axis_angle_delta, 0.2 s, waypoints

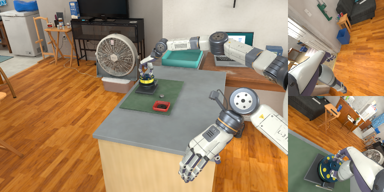R 439 -851 118, -1 0 -100, 69 -72 0, 29, tips 15 24 124, 24 67 126, 6 68 125, -10 43 56, -22 42 51. L 623 48 219, 0 0 -100, -100 0 0, 96, tips 15 12 123, 21 -106 124, 4 -106 125, -13 -107 122, -28 -104 102. Base. Camera 940 478 729, -30 -83 -47, -93 36 -4

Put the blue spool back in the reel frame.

right position: 0.0 0.0 -1.3; rotation: 0.71 -0.71 0.00 0.5; gripper: 1.3; thumb: 0.1 1.6 -0.4; index: -0.1 -0.8 -0.2; middle: 0.0 -0.7 -0.2; ring: 0.0 -0.1 0.0; little: 0.0 0.0 0.0
left position: 0.0 0.0 0.0
base: 0.0 0.0 0.0
